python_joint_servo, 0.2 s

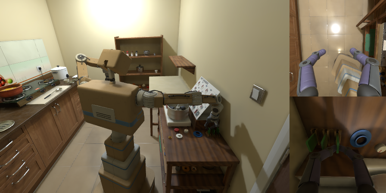R joints 91 66 -122 38 -59 33 -42, 363 -672 65, 19 9 -98, -40 92 0, 0, tips 0 -9 145, 0 7 146. L joints 146 39 -130 123 -71 13 -81, 402 336 282, 31 15 -94, 43 -90 0, 65, tips 0 41 146, 0 -41 146. Torso joints 477. Base. Camera -685 -590 822, 81 40 -43, 42 -91 -4
right.servo_j([1.589, 1.144, -2.122, 0.657, -1.032, 0.581, -0.736])
right.gripper.move(0.000)
right.move_thumb(0.000, -0.009, 0.145)
right.move_index(0.000, 0.007, 0.146)
left.servo_j([2.545, 0.689, -2.277, 2.140, -1.235, 0.219, -1.416])
left.gripper.move(0.065)
left.move_thumb(0.000, 0.041, 0.146)
left.move_index(0.000, -0.041, 0.146)
torso.move(0.477)
base.move(0.000, 0.000, 0.000)

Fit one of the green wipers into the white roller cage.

right.move_thumb(0.000, 0.017, 0.129)
right.move_index(0.000, -0.031, 0.118)
left.move_thumb(0.000, 0.041, 0.145)
left.move_index(0.000, -0.041, 0.147)
